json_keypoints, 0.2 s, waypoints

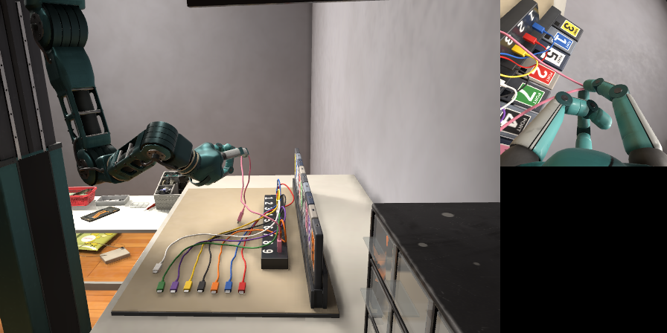R 507 50 196, 50 87 -3, 1 3 100, 15, tips 0 28 102, 7 4 151, -9 5 152. Base. Camera 759 -858 436, -23 93 -27, 97 24 -3
{"arm": {"points": [447.1, -53.7, 200.3, 506.7, 49.7, 179.1, 507.2, 50.7, 213.8], "thumb": [0.0, 28.1, 102.2], "index": [7.2, 4.1, 151.3], "middle": [-9.3, 5.4, 151.6]}, "base": [0.0, 0.0, 0.000]}

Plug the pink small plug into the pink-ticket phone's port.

{"arm": {"points": [423.3, -62.0, 195.1, 484.6, 40.6, 181.1, 484.9, 41.2, 201.5], "thumb": [0.0, 27.9, 102.0], "index": [2.2, 0.9, 148.5], "middle": [-9.0, 4.7, 151.5]}, "base": [-0.1, 0.0, 0.000]}
